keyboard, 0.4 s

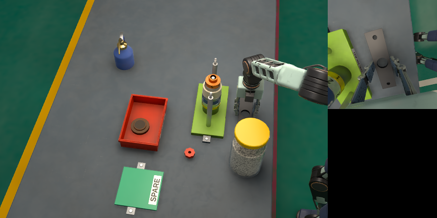R 275 1394 1004, 0 100 0, 99 0 -17, 53. Camera 1416, -3 80 59, 100 4 0

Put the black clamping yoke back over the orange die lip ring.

> r6 x10
